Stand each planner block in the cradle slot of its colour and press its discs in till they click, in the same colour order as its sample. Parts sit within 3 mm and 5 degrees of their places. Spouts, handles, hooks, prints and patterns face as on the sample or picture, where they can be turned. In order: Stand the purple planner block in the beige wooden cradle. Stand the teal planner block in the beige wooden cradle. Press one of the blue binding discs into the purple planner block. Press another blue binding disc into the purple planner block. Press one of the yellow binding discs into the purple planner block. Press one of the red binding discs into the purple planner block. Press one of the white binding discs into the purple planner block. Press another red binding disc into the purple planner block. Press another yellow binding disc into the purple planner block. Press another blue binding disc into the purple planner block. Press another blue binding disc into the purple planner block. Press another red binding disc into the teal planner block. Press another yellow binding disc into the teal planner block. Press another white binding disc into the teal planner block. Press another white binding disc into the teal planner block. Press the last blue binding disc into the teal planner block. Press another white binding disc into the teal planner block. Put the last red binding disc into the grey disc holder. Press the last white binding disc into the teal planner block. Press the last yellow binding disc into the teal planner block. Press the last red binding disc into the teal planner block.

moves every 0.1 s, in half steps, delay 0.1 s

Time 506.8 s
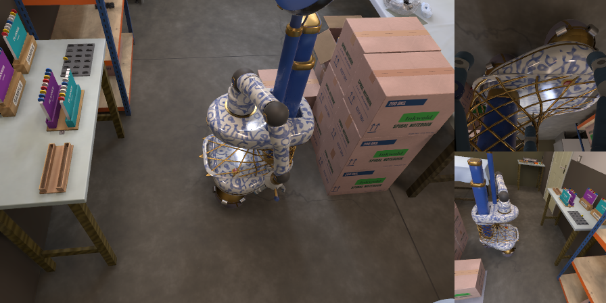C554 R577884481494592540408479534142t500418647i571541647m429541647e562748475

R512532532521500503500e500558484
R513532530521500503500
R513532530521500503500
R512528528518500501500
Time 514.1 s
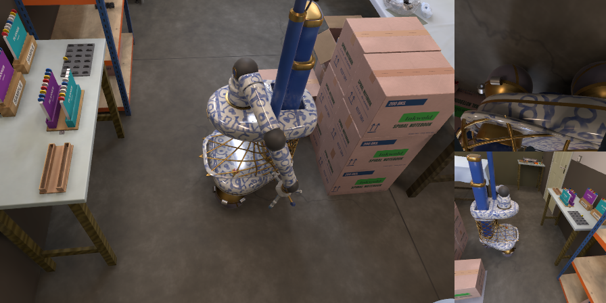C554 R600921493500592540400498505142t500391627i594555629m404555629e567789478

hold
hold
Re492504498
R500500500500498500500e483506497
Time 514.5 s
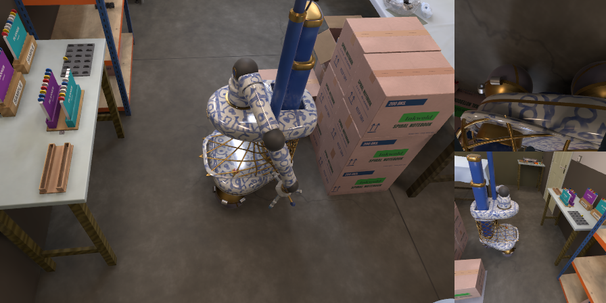C554 R599921493500592540400498505142t500391627i594555629m404555629e567789477

R499500502e483508497
R500504504
R500506507502498501500
R501508510503496502500
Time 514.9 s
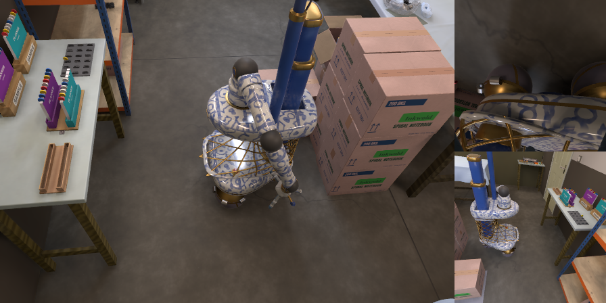C554 R599922493500592540400498504142t500391627i594555629m404555629e564791477

R501508510
R501506510503498502500
R501506510503498502500
R501508510503496502500
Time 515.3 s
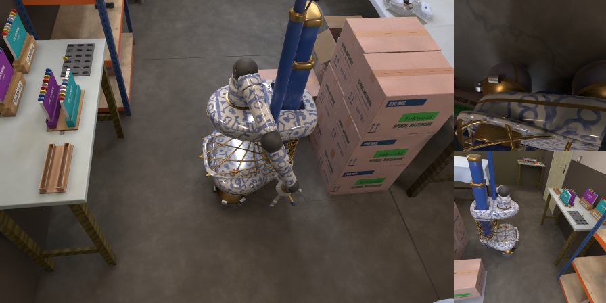C554 R600923495498590543400497502142t500391627i594555629m404555629e565793479

R501508510504496500500
R501508510504496500500
R498508511503498502500
R497508514503498502500
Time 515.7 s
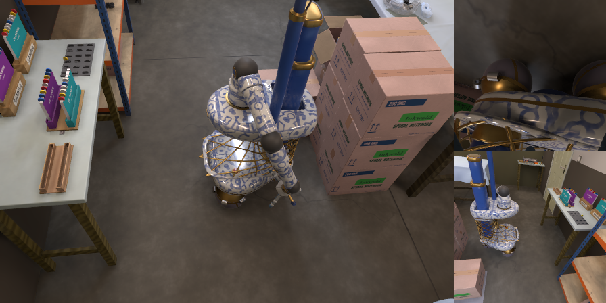C554 R600925498496589545400496499142t500391627i594555629m404555629e566797480

R497508514503496502500
R497508517503496502500e496516507
R497508517503496502500e493518508
R496508516503496502500e493518508
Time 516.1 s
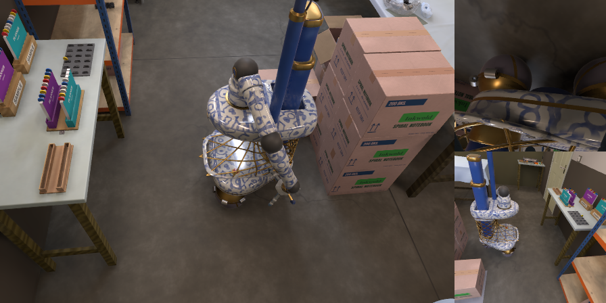C554 R599927501493588547400494496142t500391627i594555629m404555629e566799482

R496508516505496503500e495518509
R496508516e494516506
R496506516503498502500e494512506
R495506518
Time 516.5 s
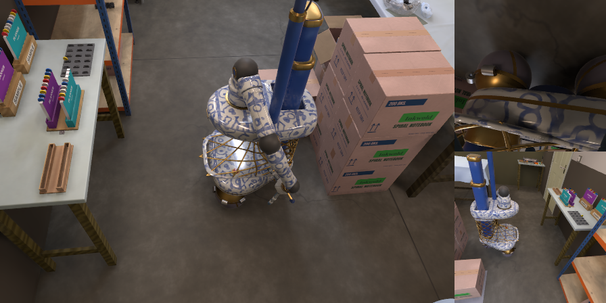C554 R598928504491586550400493494142t500391627i594555629m404555629e565803483

R495506518500498500500
R493504517500498500500
R493504517500498500500
R493504517500498500500
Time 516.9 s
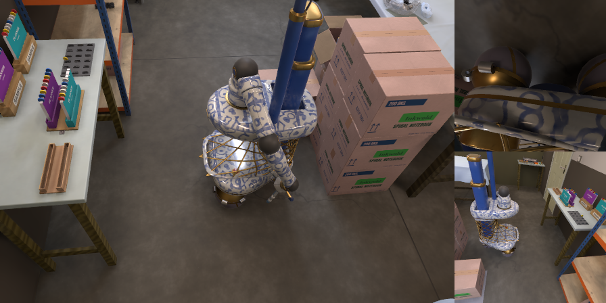C554 R597930508490586550401493492142t500391627i594555629m404555629e565804484

R493504517500498500500
R493504517500498500500
R492504518
R493504517500498500500
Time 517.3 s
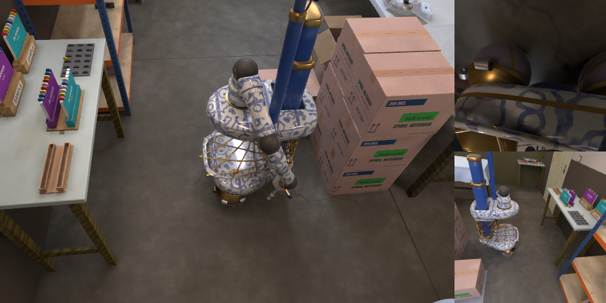C554 R595931512489586550401493491142t500391627i594555629m404555629e565804484

R494504515
hold
hold
R500500500
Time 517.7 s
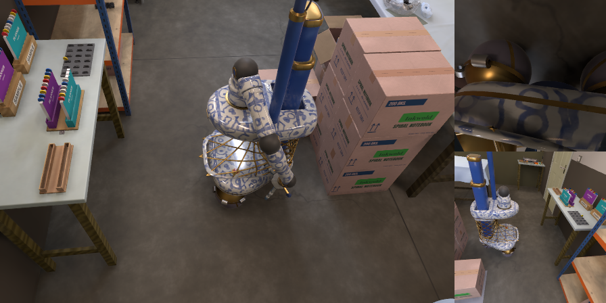C554 R594931514489586550401493490142t500391627i594555629m404555629e565804484

hold
hold
hold
R500500500
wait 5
Rt500501501i499499501m501499501
Rt500503502i496497504m505497503
Rt500502502i498499502m502499501
Ri498499502m501499501
Rt500503503i495497504m503498503
Rt500501500i500500499m501499501
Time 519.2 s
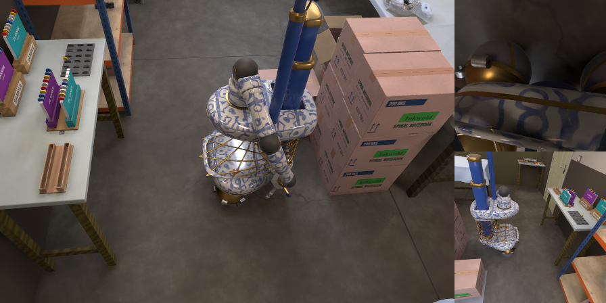C554 R594931514489586550401493490142t500393629i592553632m407554631e565804484

Rt500504503i497498503m505497504
Rt500500499i503502497m499501498
Ri502501498
hold
hold
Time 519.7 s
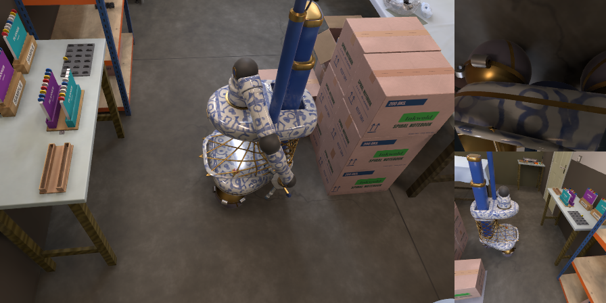C554 R594931514489586550401493490142t500396630i591553632m409553632e565804484

Rt500500501i499499501m501499501
Rt500503503i495497504m505497504
Rt500500501i499500501m501499501
Rt500503502i495498504m505497504
Rt500500501i501501499m500500499
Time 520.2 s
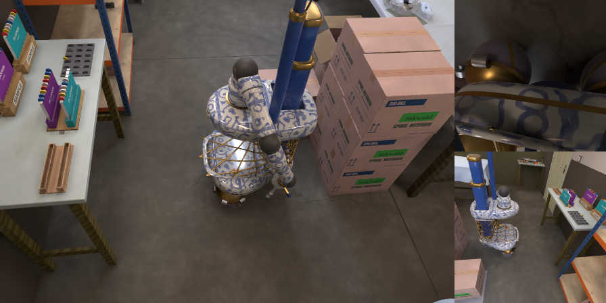C554 R594931514489586550401493490142t500397632i588551635m410552633e565804484

Rt500500501
Rt500499500
Rm499501499
hold
R501500498
R500498496498500499500
R502498492497500498500
R501498491496500500500
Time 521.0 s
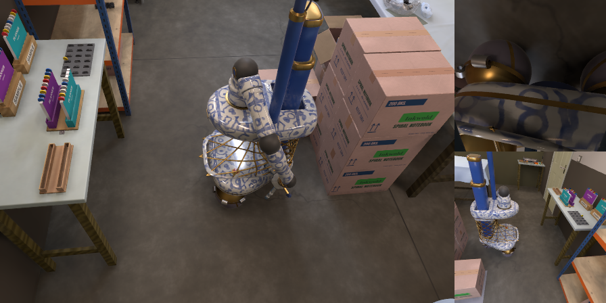C554 R594931514489586550401493490142t500396632i590552633m410552633e565804484

R501498491496502500500
R502496492e494496494
R500500500500500500500
hold
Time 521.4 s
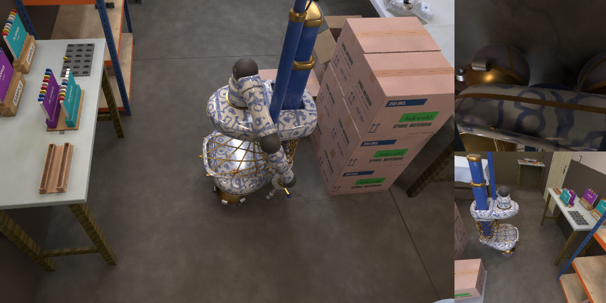C554 R595931512490587548401493491142t500396632i590552633m410552633e565803483

hold
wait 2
Rt500501500
Rt500495495i505503496m494504495
Ri506503496m492505494
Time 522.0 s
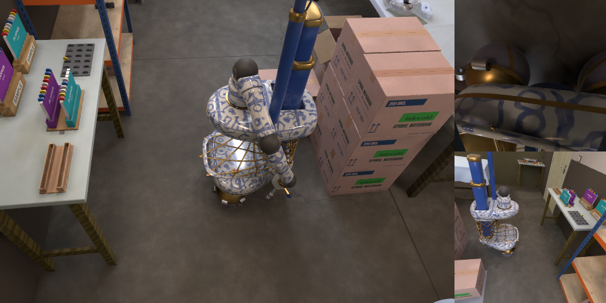C554 R594931512489587548401493491142t500397632i590552633m410552633e565803484

R500498500
R500498500t500498498m498501498
Rm502499501
hold
hold
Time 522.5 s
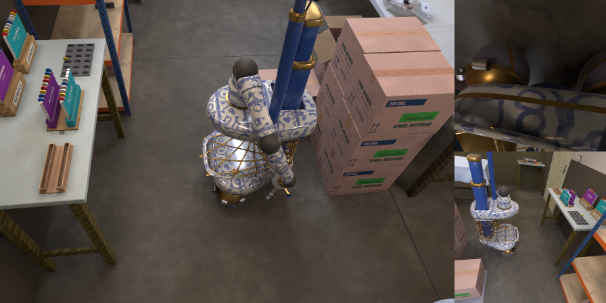C554 R594931512489587548401493491142t500391627i596555629m405555629e565803483

hold
R501498494
R505494487498502499500
R507494483
R506494485497502501500
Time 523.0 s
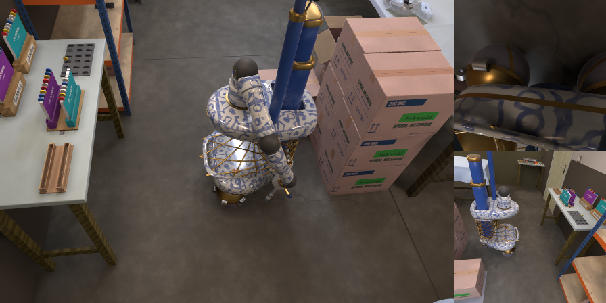C554 R595930511490587548401493492142t500391627i596555629m407554630e565803483

R506494485497502501500
R507492483
R507494483498502499500
R507494483
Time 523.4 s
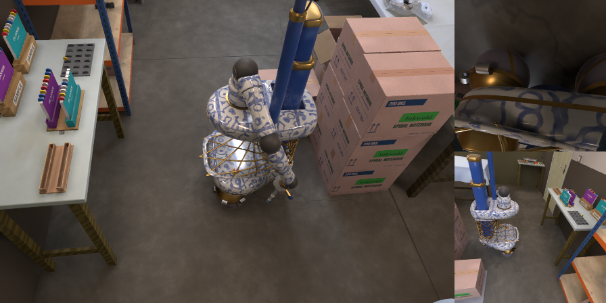C554 R596929508490588546401493493142t500391627i596555629m407554630e565801483

R505494482497502501500
R504492484497502501500
R502492488496504500500
R501494487496504500500
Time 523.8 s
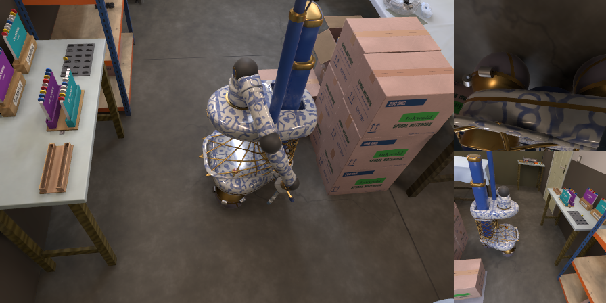C554 R597928504491589545400492495142t500391627i596555629m407554630e566800482

R501494487495504501500
R500492488495504501500
R499492490493506500500
R498492487494506499500
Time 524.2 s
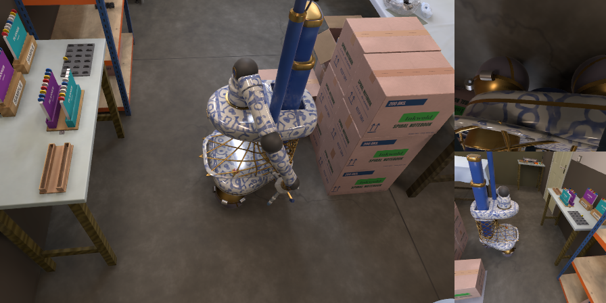C554 R598927502492590542400492498142t500391627i596555629m407554630e566797481

R498492487496504500500
R498492487495504501500e513480498
R500492488493506500500e514480496
R500492488493506500500e503484495
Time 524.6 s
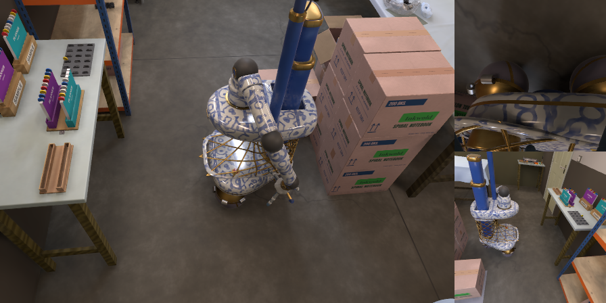C554 R597925499493592539400492502142t500391627i596555629m407554630e567794479

R500492488494504499500
R500492488496504500500
R498492487495506501500
R497492489495506501500
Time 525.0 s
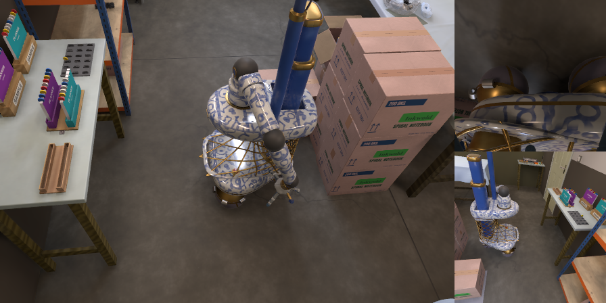C554 R597924496495594535400492506142t500391627i596555629m407554630e567790478

R494492490495506501500
R494492490496506500500
R496492491497506501500
R497492489496506502500
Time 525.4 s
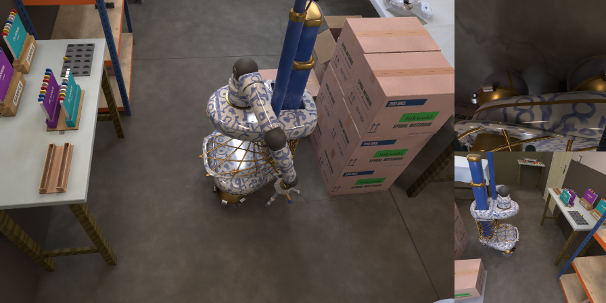C554 R596922494495595531401492511142t500391627i596555629m407554630e568787477

R494492490496506502500
R493492492496506500500
R496492491496508500500
R496492491495506501500
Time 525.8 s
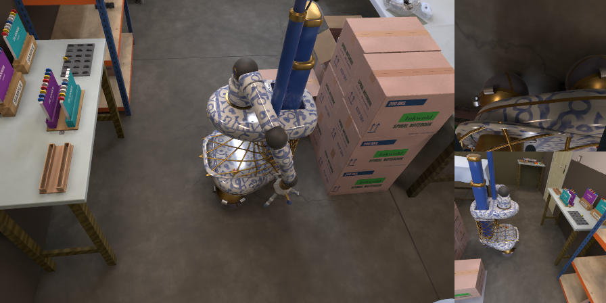C554 R595920492496596529402491516142t500391627i596555629m407554630e568784476

R493492492496506502500
R496492491497506501500
Re493496496
hold
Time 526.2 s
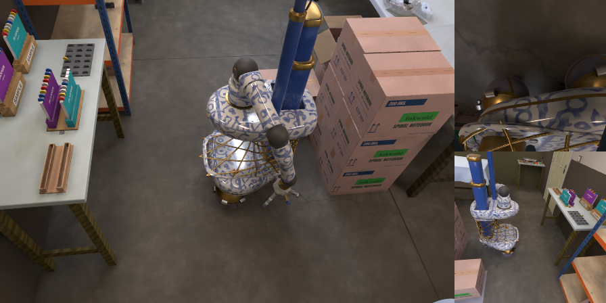C554 R595919490497596526403491521142t500391627i596555629m407554630e569782476

hold
R500500500
hold
R500506500e500506500
R500512500e500512500
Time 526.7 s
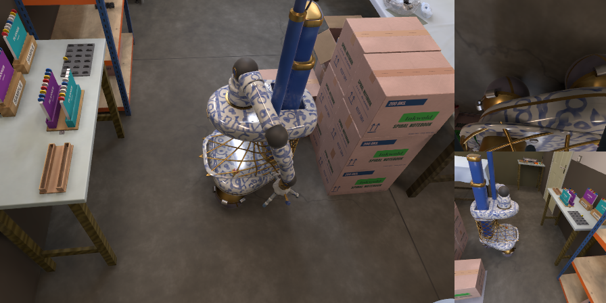C554 R594919489497596526403491521142t500391627i596555629m407554630e568782476

R500512500e498512499
hold
hold
hold
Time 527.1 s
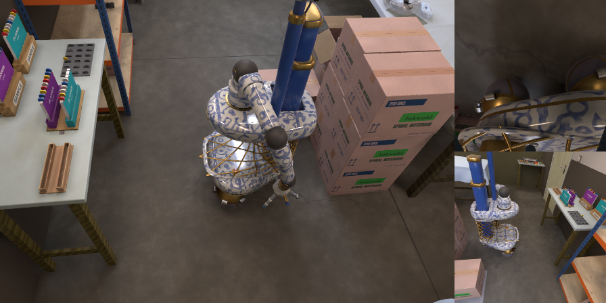C554 R594921489497596526403491521142t500391627i596555629m407554630e568784476

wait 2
Re490504497
Re482506495
R501500503501498498500
R505502507505494496500
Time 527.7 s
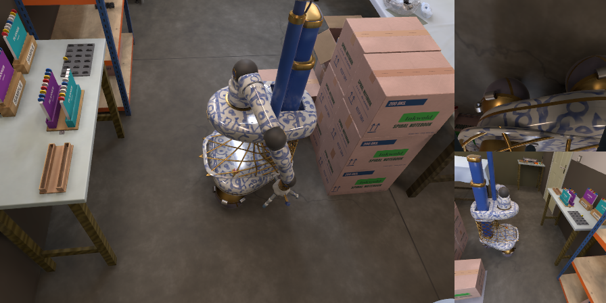C554 R594921489497596526403491521142t500391627i596555629m407554630e567784475

R507504511508490493500
R511504513509488492500
R514504512510488490500
R514504512510488490500e483520502
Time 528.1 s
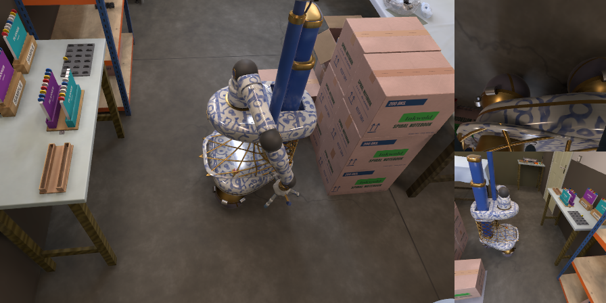C554 R596921492499595531401494514142t500391627i596555629m407554630e563788475

R511504513510490490500e487518502
R511504513509490489500e487520502
R511504513510488490500e482524503
R511504513510488490500e481528505
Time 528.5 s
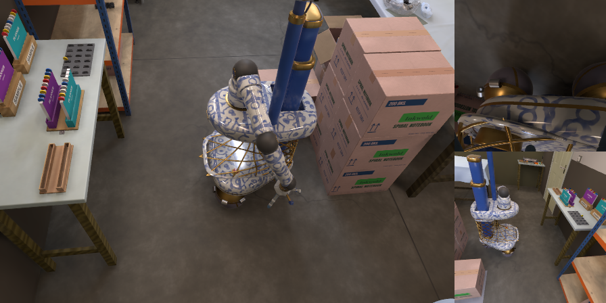C554 R599922494503593538400501506142t500391627i596555629m407554630e560792475

R511504513509488492500e483528506
R511504513509488492500
R512504511510490490500
R512504511510490490500
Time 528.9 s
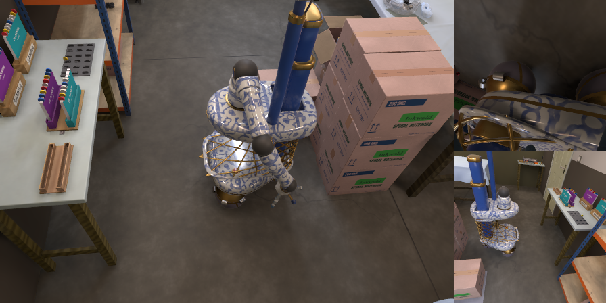C554 R601923497505589544400507497142t500391627i596555629m407554630e556797476

R511504513509488489500
R510504515510488490500
R508504514508490493500
R505506519506492497500
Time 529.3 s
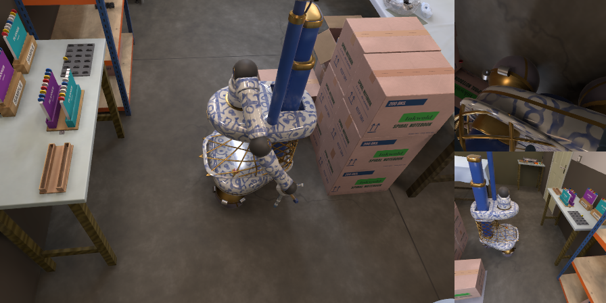C554 R604924500508586551402515490142t500391627i596555629m407554630e554803478

R502506520504492500500
R499506522505494503500e520504509
R499506522505494503500e523502508
R497506521503494502500e521502507
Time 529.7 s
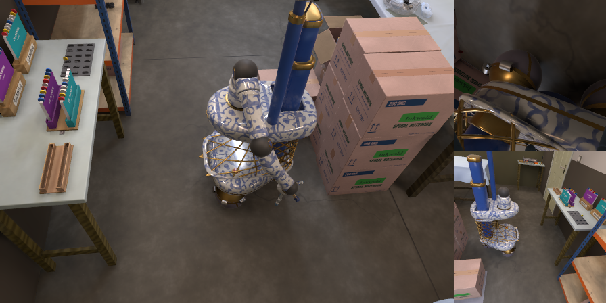C554 R604925504505583555402516485142t500391627i596555629m407554630e557805481

R497506521503494502500e518504508
R500504521505494503500e517504510
R497506521505494503500e517506510
R495506520503494502500e516504509
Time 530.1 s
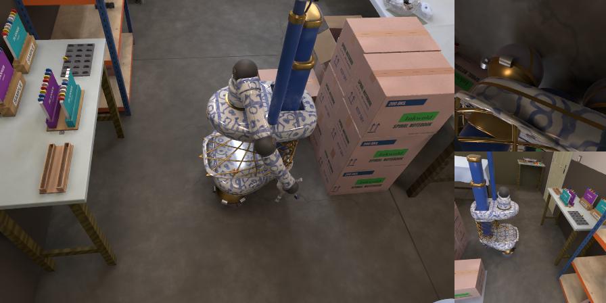C554 R604926509501581558403515481142t500391627i596555629m407554630e561806482

R495504520e511502504
R495504518502498501500e510500503
R495504518502498501500e508500502
R493504517e503500502
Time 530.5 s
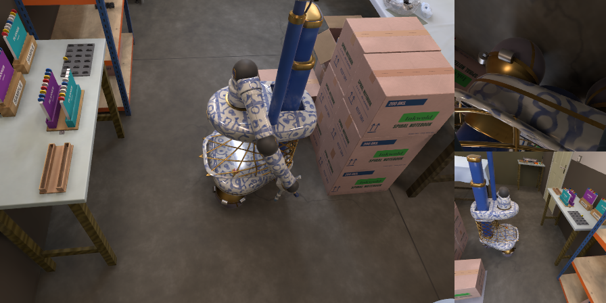C554 R602928513499580560403514479142t500391627i596555629m407554630e563806484

R491504516500498500500
R491506516
R493506517500498500500
R493504517
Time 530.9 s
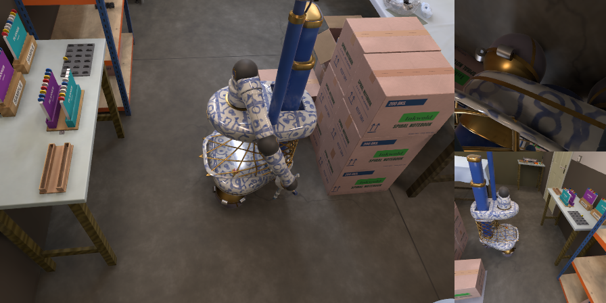C554 R601929516498580560404514477142t500391627i596555629m407554630e564807484

R493504517500498500500e504496500
R491504516500498500500e506498501
R493504512
hold
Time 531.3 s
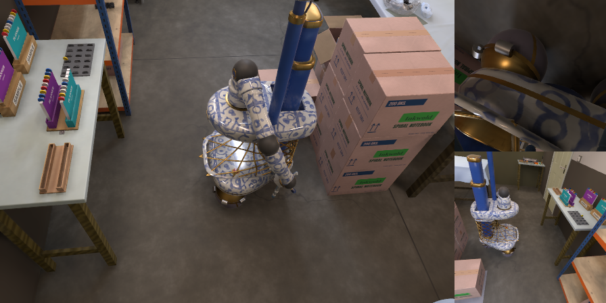C554 R599930520497580560404514476142t500391627i596555629m407554630e565807484

hold
hold
Rt500501501i499500501m501499501
Rt500503503i496498504m504497504
Rt500502502i498499501m501499501
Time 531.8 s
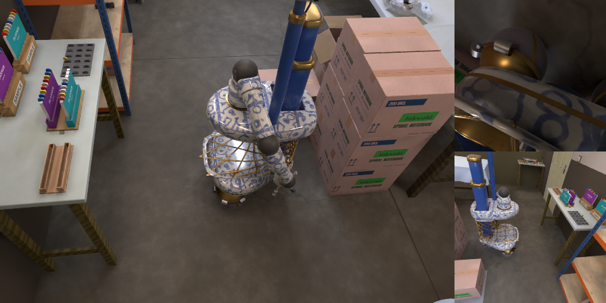C554 R599930521497580560404514476142t500391627i596555629m407554630e565807484

Ri499499501m502499502
Rt500502502i497498502m505497504
hold
Rt500501500i499499500m500500499
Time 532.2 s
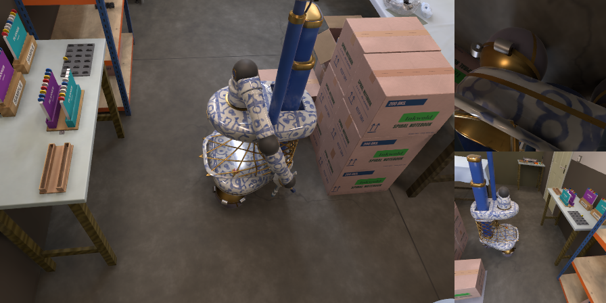C554 R599930520497580560404514476142t500394630i593554631m408553632e565807484

hold
R501500503
hold
R500500500m498501498
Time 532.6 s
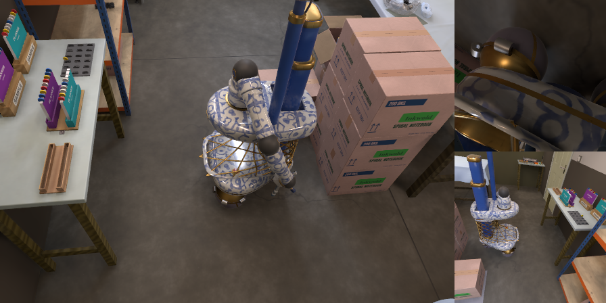C554 R599930521496580560404514476142t500395630i592553632m409552632e565807484

Rm498502498
hold
hold
hold
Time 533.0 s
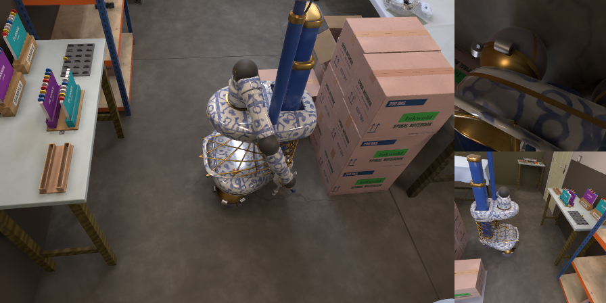C554 R599930521497580560404514476142t500395630i592553631m408553631e565807484

hold
hold
Rm499500500
hold
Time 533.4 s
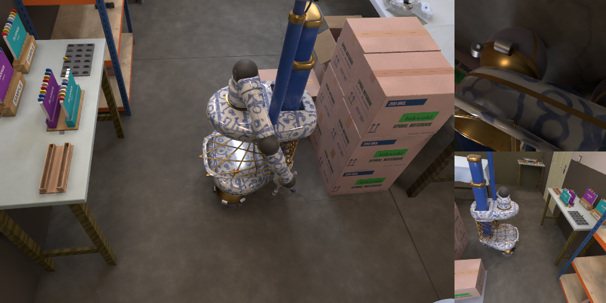C554 R599930521497580560404514476142t500395630i592553631m408553631e565807484

Rm500499500
hold
Rt500501502i499499501
Ri497499502m502499501
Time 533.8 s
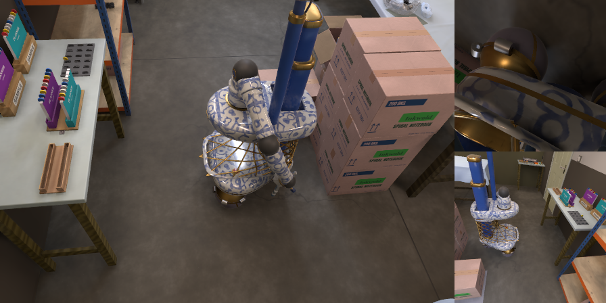C554 R599930521497580560404514476142t500395630i592553631m408553631e565807484

Rt500504502i494497504m504498503
R500500496497502501500t500501500i499500500m501500500
R499500490496504502500
R500500500500500500500m500501500
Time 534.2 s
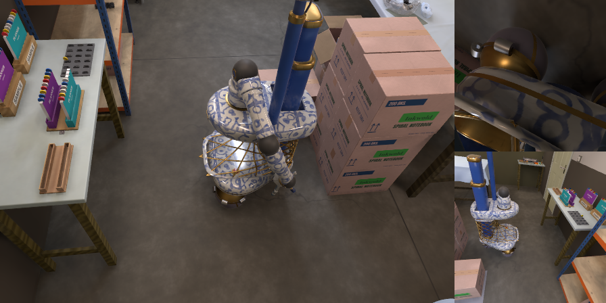C554 R599930520497580559404514476142t500398632i588551634m410552632e565806484

hold
hold
hold
hold
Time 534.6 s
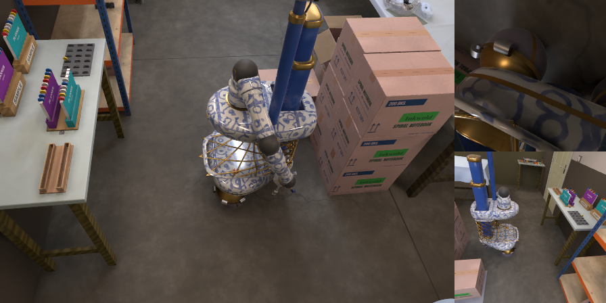C554 R599930520497580559404513476142t500396631i589551633m409553632e565806484

hold
R501498498
R500498496
hold
hold
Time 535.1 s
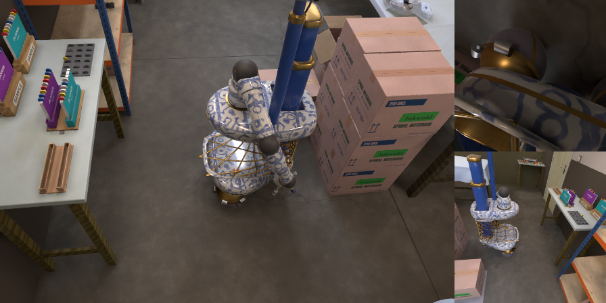C554 R599930520497580559404513476142t500396631i589551633m409553632e565806484

hold
R500500496497502501500
R500500493497504501500
R499500495497502501500
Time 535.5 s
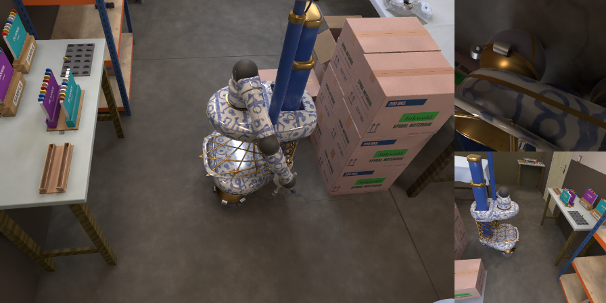C554 R599930519497581559404513477142t500396631i589551633m409553632e565806484

R499500497
hold
hold
R500498496499502502500
R498498492496504502500
